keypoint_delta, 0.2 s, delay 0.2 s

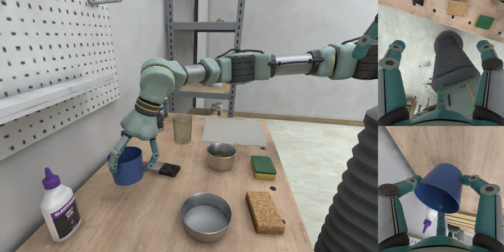R -163 310 455, -38 92 -11, 54 13 -83, 84, tips 0 -50 146, 43 25 147, -43 26 147. L 327 20 283, 0 100 0, -55 0 84, 142, tips 0 82 147, 71 -41 147, -71 -41 147. Camera 415, 0 41 91, 100 -1 0

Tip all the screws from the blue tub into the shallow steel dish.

R541465460572533485521491491t500516498i474486494m526484494 L500500500500500500500500500
